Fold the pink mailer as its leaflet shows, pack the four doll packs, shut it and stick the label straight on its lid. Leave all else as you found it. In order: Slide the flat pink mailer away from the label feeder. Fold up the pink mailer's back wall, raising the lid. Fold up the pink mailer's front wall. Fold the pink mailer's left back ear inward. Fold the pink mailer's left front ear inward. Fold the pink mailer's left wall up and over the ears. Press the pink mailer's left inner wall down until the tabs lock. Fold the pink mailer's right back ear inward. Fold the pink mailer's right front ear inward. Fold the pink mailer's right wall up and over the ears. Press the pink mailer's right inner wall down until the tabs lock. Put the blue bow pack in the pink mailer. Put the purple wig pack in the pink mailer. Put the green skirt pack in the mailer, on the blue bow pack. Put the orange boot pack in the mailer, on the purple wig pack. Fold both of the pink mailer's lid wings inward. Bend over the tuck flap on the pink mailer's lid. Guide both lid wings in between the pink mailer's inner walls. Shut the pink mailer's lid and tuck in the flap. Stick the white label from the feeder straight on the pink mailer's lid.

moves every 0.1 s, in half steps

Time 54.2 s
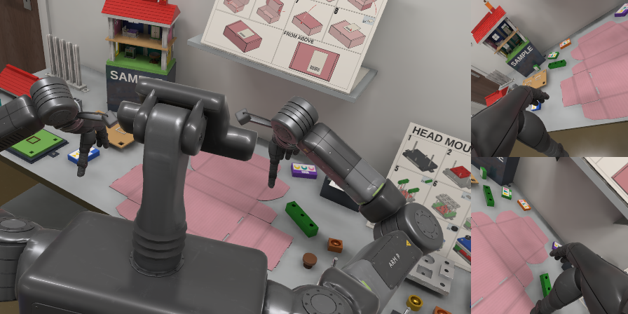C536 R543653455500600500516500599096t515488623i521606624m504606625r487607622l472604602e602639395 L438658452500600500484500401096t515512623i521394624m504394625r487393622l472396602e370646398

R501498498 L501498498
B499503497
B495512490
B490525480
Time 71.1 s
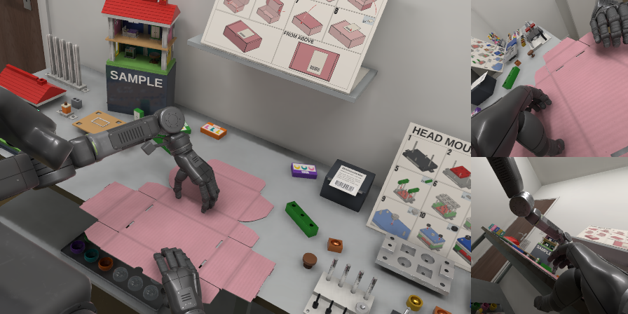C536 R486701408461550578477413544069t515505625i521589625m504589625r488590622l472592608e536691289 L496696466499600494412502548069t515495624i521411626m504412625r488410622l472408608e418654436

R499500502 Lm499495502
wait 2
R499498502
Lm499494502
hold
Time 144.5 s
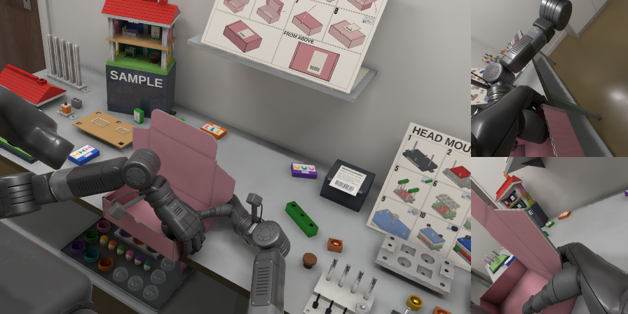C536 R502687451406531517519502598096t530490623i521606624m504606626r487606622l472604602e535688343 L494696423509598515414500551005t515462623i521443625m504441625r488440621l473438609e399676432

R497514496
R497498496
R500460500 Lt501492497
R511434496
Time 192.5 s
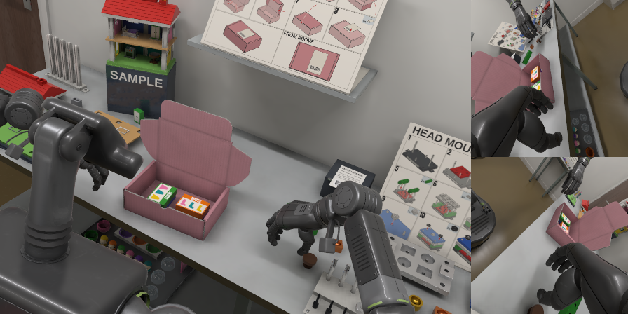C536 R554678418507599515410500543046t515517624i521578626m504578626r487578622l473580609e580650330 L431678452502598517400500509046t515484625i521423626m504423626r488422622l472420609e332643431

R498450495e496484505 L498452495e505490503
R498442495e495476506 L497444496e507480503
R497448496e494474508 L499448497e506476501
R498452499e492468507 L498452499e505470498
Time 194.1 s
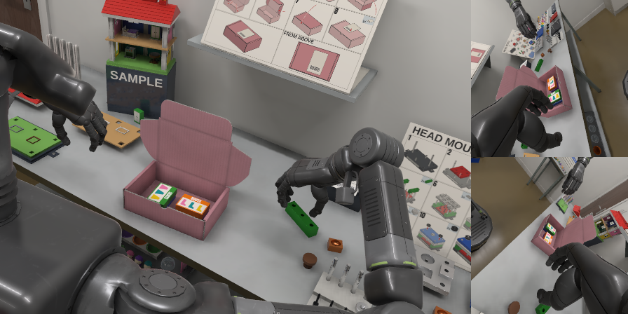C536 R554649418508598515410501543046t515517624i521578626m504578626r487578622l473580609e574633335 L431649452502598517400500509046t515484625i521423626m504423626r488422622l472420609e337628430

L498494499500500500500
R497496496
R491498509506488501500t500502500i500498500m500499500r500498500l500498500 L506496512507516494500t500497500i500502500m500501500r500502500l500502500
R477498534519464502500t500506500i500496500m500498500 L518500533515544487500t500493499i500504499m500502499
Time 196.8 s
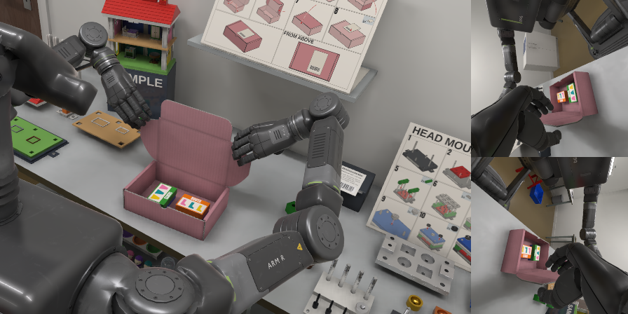C536 R528654462466579551416499445037t515520624i521573625m504572625r487573622l473575609e550636383 L456653491560579514478499597037t515479625i521426626m504427625r488427622l473424609e384632449

R483532523503500499500t500504500i500496500r500497500 L526534506t500496499m500501499r500503500l500504500
R489522515t500508499i500497500m500497499 L519524502t501487497i500508498m500504499l500502500
R492512507t499500500i500499500m500498500r500498500l500498500 L512514499t500496499i500503500m500501500r500504500l500504500
Rt500503500i500496500m500495500r500495500l500495500 Lt501486497i500508499m500504500r500505500l500505500
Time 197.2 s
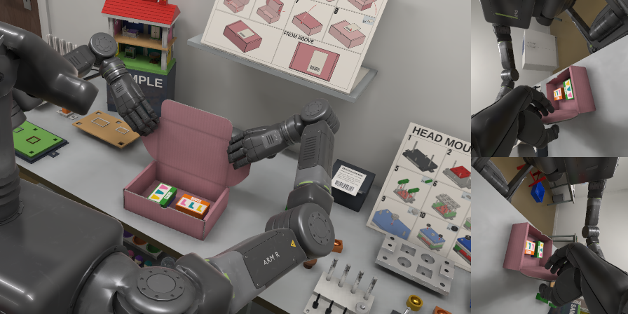C536 R526659466466579552416500445027t515526624i521569625m504568625r488570622l473572609e548637385 L461659492560579514478500597022t516469623i521433625m504431625r488430622l472429609e388634449

Rt500502500r500495500 Lt502477491i499513496m500508498r500506500l500505500
Rt500503500i500496500m500495500r500495500l500495500 Lt504467485i499519494m500511497l500504500
Rt500503500i500496500m500495500r500495500l500496500 Lt502477489i499513495r500506498
R499498497i500496500m500495500r500495500l500496500 Lt502481490i500510496m500506498r501508497l500503500
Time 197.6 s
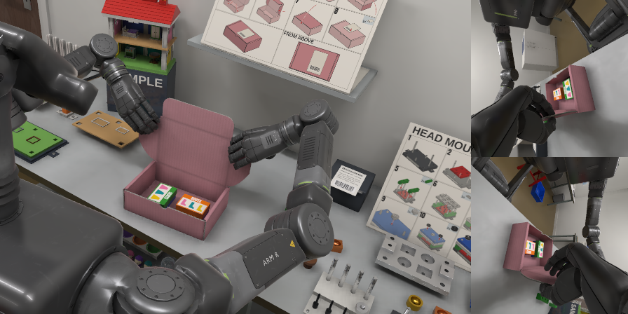C536 R526659466466579552416500445021t515528624i521565625m504563625r488564622l473566609e547637385 L461659492560579514478499598001t517456619i520442622m504437624r487434622l472433609e388634449

Rt500503500i500496500m500495500r500495500l500496500
Rt500503500i500496500m500495500r500495500l500496500 Lt502478489i500514495m500509497r501506498l500503500
Rt500498500i500496500m500495500r500494500l500496500 Li499515495m500509497r500504499
Ri500496500m500495500r500500499l500496500 Lm500510497l501503499
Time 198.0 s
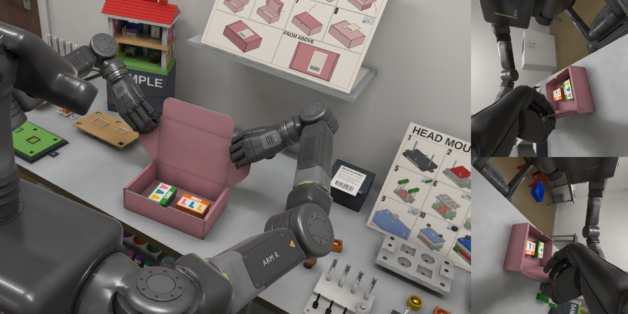C536 R526659466466579552416500445015t515529624i521561625m504558625r487560622l473562609e547637385 L461659492560579514478499598000t517455619i521442623m504438624r488436621l472435609e388634449

Rt500498500i500496500m500495500r500501499l500496500 Lt502476488i499516494m501510497
Ri500496500m500495500l500496500 Lt503476486i500517493
Ri500495500l500496500 Lt503475486i500517493m501511496r500503499
Ri500495500l500496500 Lt503474486i499518493l499500500
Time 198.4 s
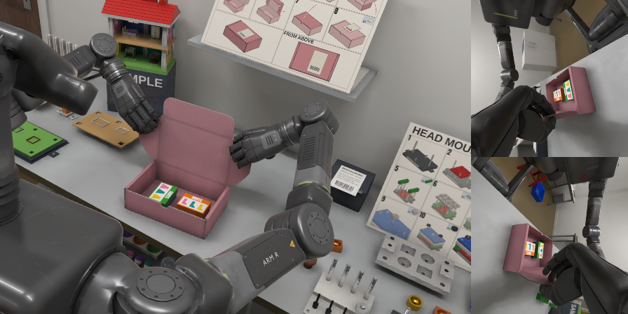C536 R526659466466579552416500445012t514526624i521555625m504552626r487560621l473556609e547637385 L461659492560579514478499598000t517455620i522443624m505439625r487436621l473437609e388634449

Ri500495500l500496500
Rt501512497i499496498m500497498r500499500l500499500
Rt503528491i499490494m500493496r501497499l500499500 Lt503473484i500519491m500512495l500501500
Rt505540483i499484491m501490494r501496498l500498499
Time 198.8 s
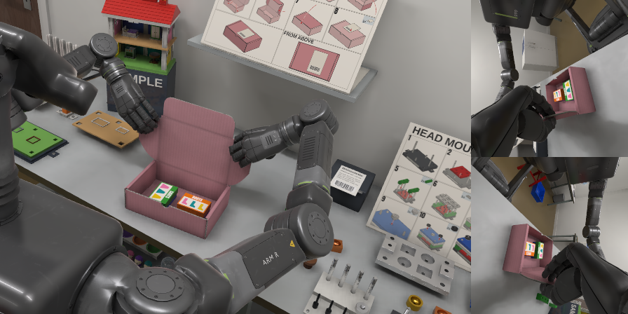C536 R526659466466579552416500445003t515531623i520548623m504551626r487559621l473555609e547637385 L461659492560579514478500598000t517455621i522443624m504440625r487437621l472437609e388633449

R499498497500504500500m501487493r501496499l501497499 L500500496501496498500
R494498490500520500500i499486493m502483491l501496499e524520467 L500500487503478499500t503471483i492516492r500502500l501501500
R484498482502540501500t504531485i501484492m500483491r500499500l501497499e545542437 L497500474503458499500
R473500472503558499500t505532484r500498500e555554413 L499502460503440499500
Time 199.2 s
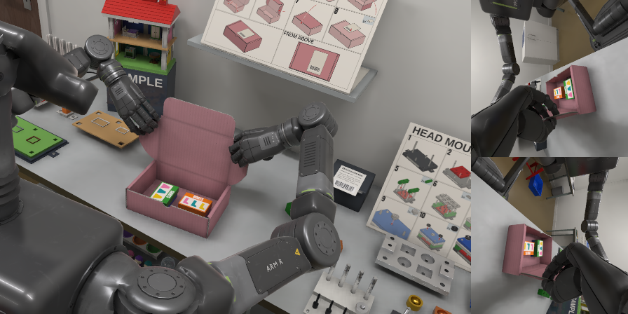C536 R525659465470579554413500451000t515535623i520547622m506551626r488556620l472553609e552641379 L461659491559578519470499595000t517457621i529446623m504440625r487437621l473438609e380637447

R466500468504568500500i499486492 L503502453504430497500t504470482i491517492
R462500473504576502500 L512504452504424497500
R457500479505578503500 L520504454503422495500
R454500489505578503500r500498499l501499500 L527502457501422494500
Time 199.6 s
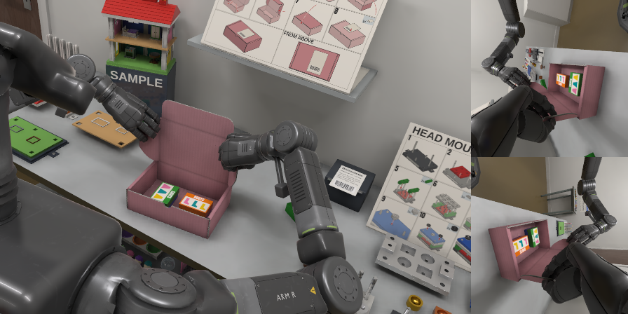C536 R520660461498578563400502495000t514535623i521546623m503550626r488554620l472552608e560649364 L461660484544577546431497572000t515456621i523445624m504441625r487437621l472437609e363642442

R453500496505576503500 L533502463501424494500t507470483r501502500
R459498503505568504500 L534500470502434492500
R462498506507560503500 L534500476503442493500
R469510490526540497500t504531485i498484491m502487492 L516510472522460486500t508471483i497520490r500504499l500501500
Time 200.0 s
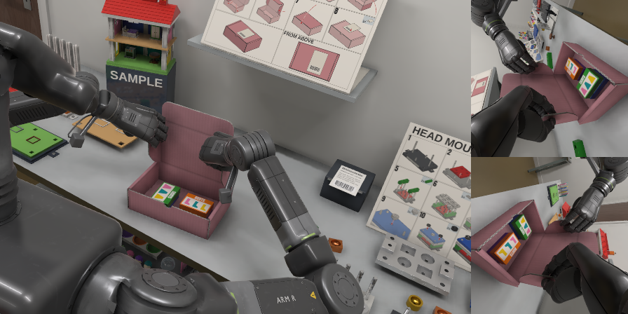C536 R512660460530575558411500545000t515536623i521548623m504548625r488552619l473551608e559651363 L467660479519575563404500528000t515455621i522444625m504442625r488439621l473438609e362643442

R471526468549522486500 L499526455544478477500
R475538450561508478500 L486540447559492473500e455604437
R478542452562502476500 L484544450561498474500e457616422
R483548461560500476500 L486548460559500477500i497521489r500503499l500501500e464616408
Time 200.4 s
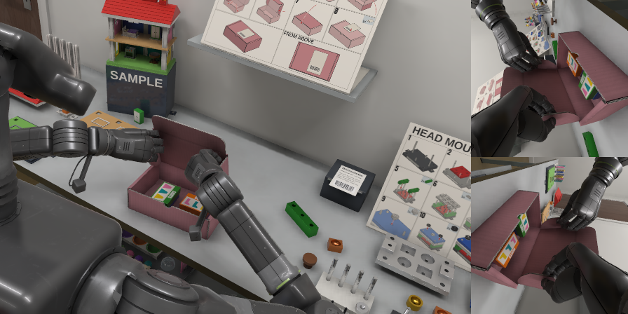C536 R509664455542552574416492553000t516536623i521548623m504547625r488552619l473551608e558665350 L466664472521552583402508519000t516455621i523444625m504443624r488441621l473439609e357659432

R485550466559500475500 L487552467559500477500e470612395
R487550472555500477500t502530485i498482490 L489552472557500478500
R489550477550500479500 L489550477553498481500t509471482i500520490m501508496
R494544484540500481500 L493542483544498486500
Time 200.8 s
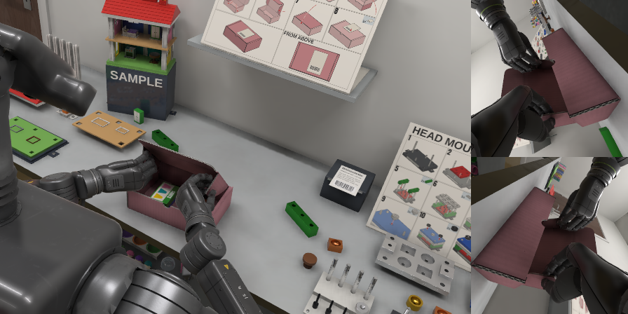C536 R506673449547511588414484548000t516536623i520548623m504548625r488552619l473551608e546684331 L464673466526510596404516524000t515455621i519444624m504443624r488442621l473440609e353680411

R498536490530502483500t502528488i499483491m502489493 L494536490534498489500t508474486i501518492m501507497r500501500l500501500
R500526496519502489500t501513496i500492497m501495497 L495526496520498494500t504487495i501509497m500503499
R501514498509502495500t500499500i501500500m501500500 Lt499500500i499500500m499500500r500499500l500499500
Ri500501500m500501500r500501500l500501500 L499506502t499501500i497499500m499499500r500499500l500498500
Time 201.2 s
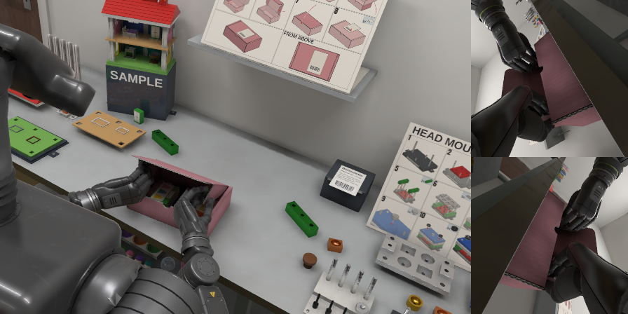C536 R505677448547495588413484546000t516535623i521548624m503548625r488552619l473551608e531693322 L463677465526494596405517526000t515456621i521443625m504442625r487442621l473441609e357691394

Rt500499500i500502500m500502500r500503500l500502500 Lt500502499i499499499m500498499r500498500l500497500
Rt500500499i500503500m500503500r500504500l500503500 Lt501501499i500498499m500498499r500497500l500497500
Rt501498499i500504500m500504500r500505500l500505500 Lt501502500i500496500m500496500r500496500l500496500
Rt500491500i500513501m500515500r500511502l498513501 Lt501512502i500491501m500492501r500492500l500492500
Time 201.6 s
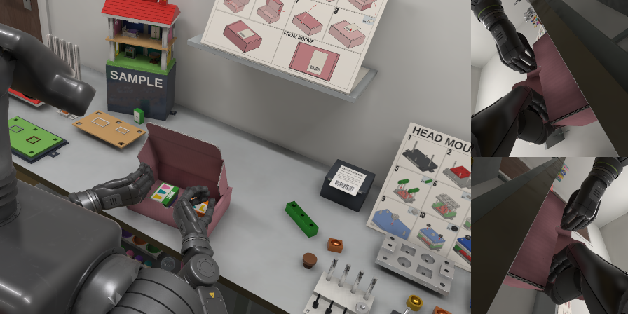C536 R505677448547494588413484546003t515533623i521551624m504551625r488556619l473554608e531694322 L463677465525493597405516526004t514459621i519441624m504440624r487439621l473437609e357691394

Ri500514502m500513500r499511502l499513501 Lt500513503i501493501
Rt499494501i500512501m500513500 Lt500511502
Rt500500501i500507501l501507500 Lt500506501i502498500
Rr500502500 Lr500500501
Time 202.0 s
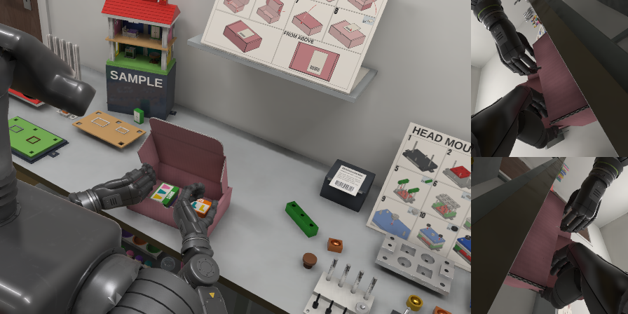C536 R505677448547494588413484546026t515525624i521565625m504566625r487567621l472567609e531694322 L463677465525493597405516526023t514472624i520434625m504433625r487432621l473430609e357691394

hold
R496494494l500501500 L497494492
R491488482 L496486480
R482478467 L491478463
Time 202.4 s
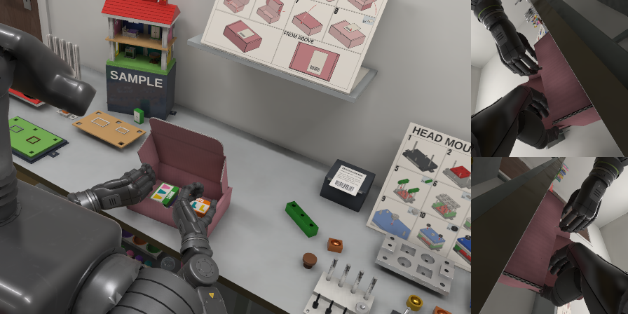C536 R505676446548494588413484546026t515526624i521567626m503567625r488568621l473570609e531693321 L463676463525493597405516526025t514473624i521433625m504433625r487433622l473430609e356691394

R476472453t500499500i500502500m500502500r500502500l500502500 L486470449t500502500i500498500m500498500r500498500l500498500
R503478446491502509500t500493500i500507500m501507500r500507500l500507500 L475454468488496492500t500508500i500493500m500493500r500493500l500493500
R547490447480506519500t500488500i500513500m501513500r500512500l500511500 L466436506475492479500
R580504454464510534500t500483500i500516500m500516500r500514501l500516500 L461418539460488468500
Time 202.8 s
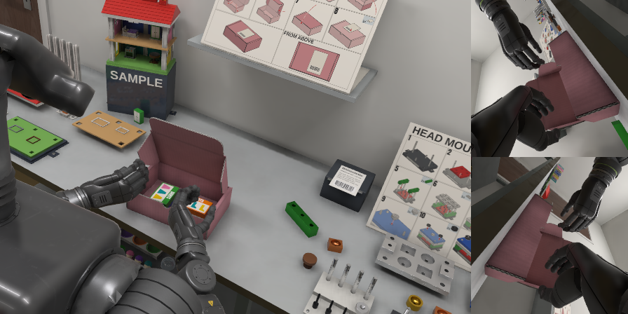C536 R506673437549502587414482548037t515521624i521573626m504574625r488574621l473576609e538689315 L458668458523499597405523522036t514479624i521428625m504428625r487427622l473425609e351687396

R584512463453514548500t500482500i500518500m500518500r500516501l500515499 L462412548452484462500e497468558
R575514478445516556500t500481500i500518500m500518500r500517500l500514497 L467410546447482457500
R564510495442518557500t500481500i500518500m500518500r500516499l500512496 L475414539445482456500
R555504515440518556500i500510500m500513500r500515499l500510496 L485418531443482453500
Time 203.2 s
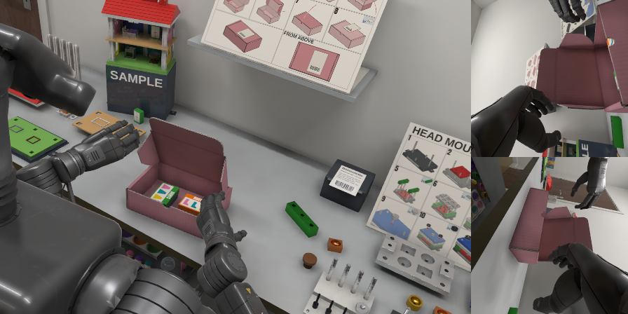C536 R521677431549547574428474564083t515498625i521597626m504596626r488594622l472594607e556672316 L452653467516527595415552499040t514481624i521426625m504426625r487426622l473423609e353683407

R549498532442516557500t500493499i500506499r500509500l500507497 L499424521441482452500
R542492551442516557500r500505500l500504498 L513432510441482452500
R535488565440518560500t500499500 L526438501440482454500
R524482580440518562500i500501500 L537446491443482457500
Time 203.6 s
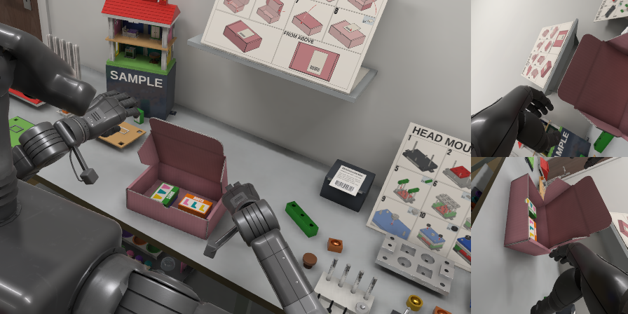C536 R529678439531585542445479581096t515491624i521602625m504603626r487604622l472602604e563662334 L453641469519557580437570466040t514481624i521426625m504426625r487426622l473423609e373684417

R517480590437516563500i500501500 L545452484445482458500e655488534
R506482594440516562500 L551460476450484461500e633474532
R495488590441516558500 L553466472456484466500e600460536
R477500582446516554500 L549474472465488472500e569456537
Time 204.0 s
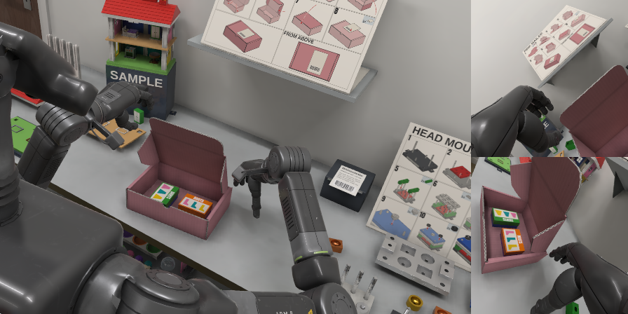C536 R530676455494600501461497592096t515490624i521603625m504603626r487604621l472602604e557657362 L464634464529575560461566436040t514481624i521426625m504426625r487426622l473423609e399680424

R462510571450516549500 L540478477473490478500e545458530
R448522553462512537500 L525486485483494485500e527474517
R443528532475508524500 L511492492e512488508
R456526514489504510500
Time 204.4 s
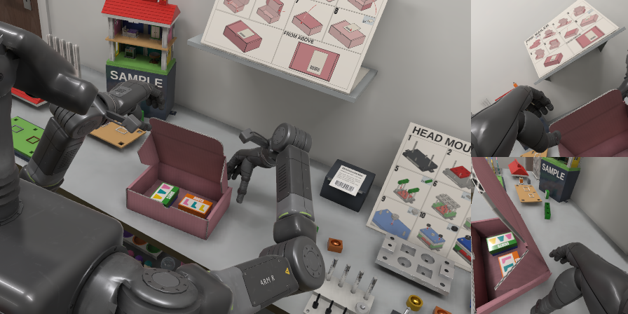C536 R520679465467591476466513593096t515490624i521603625m504603626r487604621l472602604e546652380 L470631461535579551471561426040t514481624i521426625m504426625r487426622l473423609e405674428

R478514505
hold
hold
hold
hold
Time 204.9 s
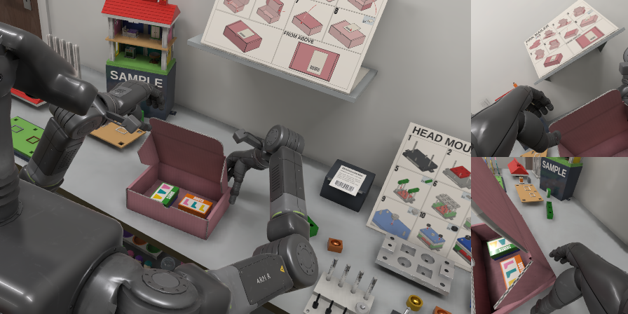C536 R517681466466590474467514593096t515490624i521603625m504603626r487604621l472602604e544653381 L470631461535579551471561426040t514481624i521426625m504426625r487426622l473423609e405674428

hold
L496498498
hold
L496498498
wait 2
L512508517495500502500t501496500i500503500m500504500r500505500l500505500e488484516
L524518534489500504500t501495500i500504500m500505500r500506500l500506500e476470531
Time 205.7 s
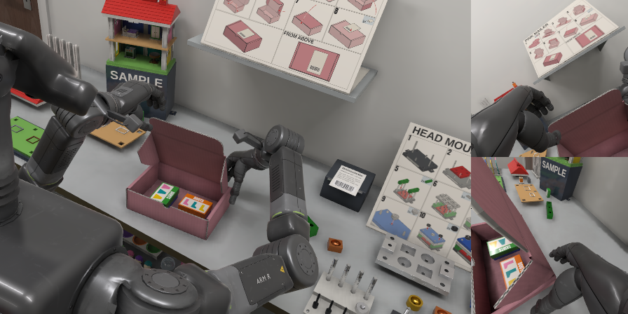C536 R517681466466590475467514593096t515490624i521603625m504603626r487604621l472602604e544653381 L471631462535579550471560426039t515480624i521426625m504427625r487426622l473424609e405674428

L522528537489498504500r500506500l500506500e466472530
L511528523t500496500i500504500m500505500r500505500l500505500e470492512
L504524511t500497500i500504500m500504500
L500516504t500497500m500505500r500505500l500505500
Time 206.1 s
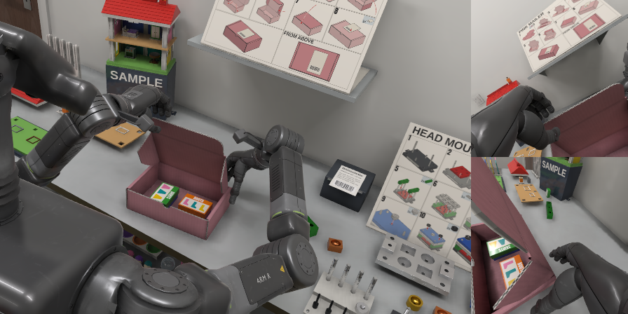C536 R517681466466590475467514593096t515490624i521603625m504603626r487604621l472602604e544653381 L474638467533582547470556423027t515475624i521432625m504434625r487434622l472432609e399671432

Lt500497500i500504500m500505500r500506500l500505500
L500502500t500497500i500504500m500505500r500506500
Lt500496500m500505500r500506500l500504500
L499498497i500504500m500505500r500506500l500504500
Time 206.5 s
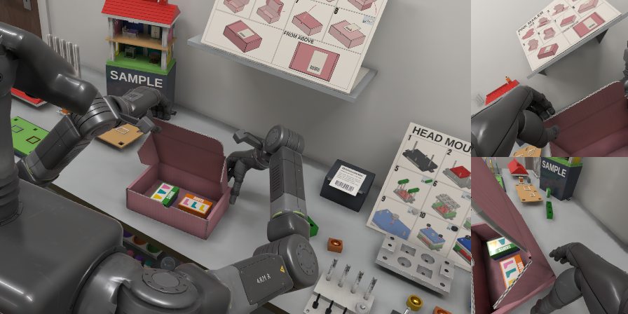C536 R517681466466590475467514593096t515490624i521603625m504603626r487604621l472602604e544653381 L474638468533582547470556423018t515471624i521436625m504440625r487441622l472437609e399672431

Lt500496500i500504500m500505500r500506500l500504500
Lt500496500i500504500m500505500r500506499l500504500
Lt500496500i500504500m500505500r500505499l500504500
Lt500496500i500504500m500505500r500501499l500504500
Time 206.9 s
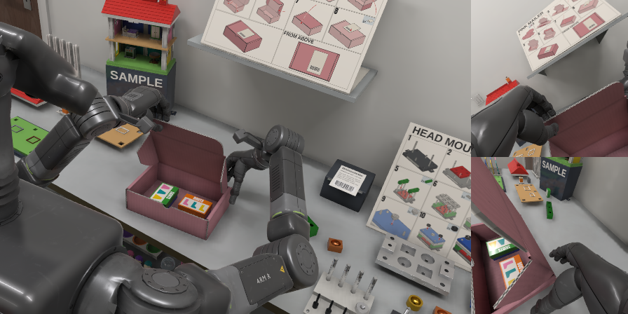C536 R517681466466590475467514593096t515490624i521603625m504603626r487604621l472602604e544653381 L474638468533582547470556423009t516467624i521441625m504445625r487447622l472442609e399672431

Lt499496500i500504500m500505500l500504500
Lt499496500i500504500l500504500
Lt500496500i500504500m500501499
L497500496503500499500i500504500m500500499
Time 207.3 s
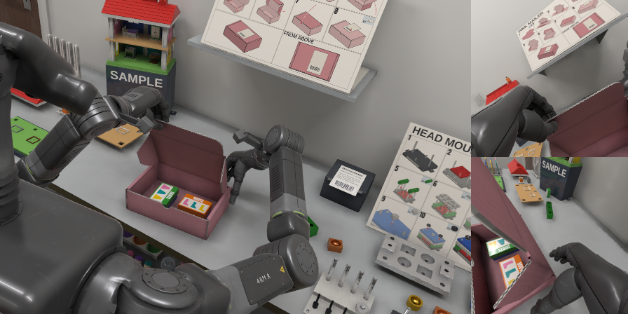C536 R517681466466590475467514593096t515490624i521603625m504603626r487604621l472602604e544653381 L474638467533582547470556423001t515463624i521446625m504448626r487446621l472447609e399672431

R495502497 L493506486513500495500t500499500i500502500m500502499l501502500
R492506498 L490514475525500490500t501492498i500503499m501505499l501504500
R488510497 L486520469533500487500t501486495i499506497m501507498r500501500
R488510497 L485524471538500485500t502481492i499509495m501508496r501502499
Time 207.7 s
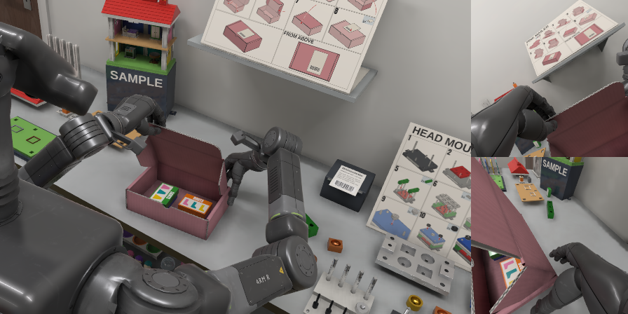C536 R516683466466590475467514593096t515490624i521603625m504603626r487604621l472602604e544654381 L473640464538571559474570433000t515461624i521447625m504448626r487446621l473450609e393677427

R490508493 L487532472546500482500
R494504490 L488540474554500479500i499511496m501510495e412556425
L489548477558500476500t501484494e414552415
L493554483558500476500e426542418
